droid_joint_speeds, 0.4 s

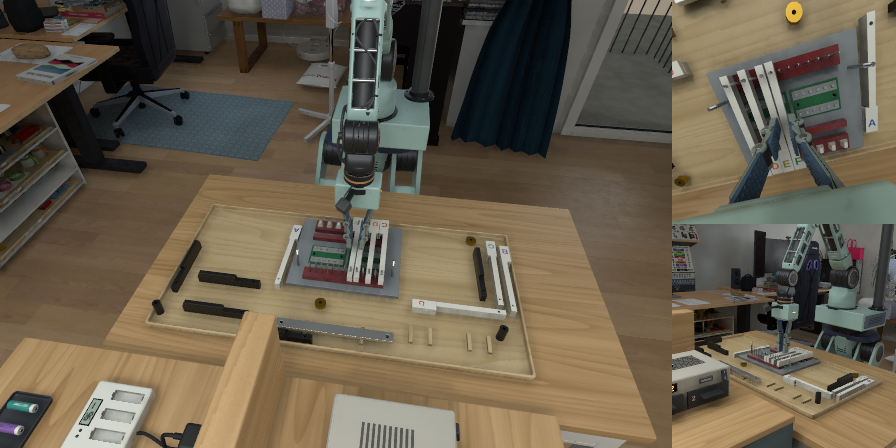R joints 2 29 3 122 -3 29 4, 434 4 71, 0 0 -100, -1 -100 0, 16. Torso joints 320. Base. Camera 1150 57 779, -73 -10 -68, -14 99 0

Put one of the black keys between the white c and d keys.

[-0.40, -0.03, 0.01, -0.09, 0.01, 0.12, 0.37, 0.88, 0.000, 0.000, 0.000, 0.000]
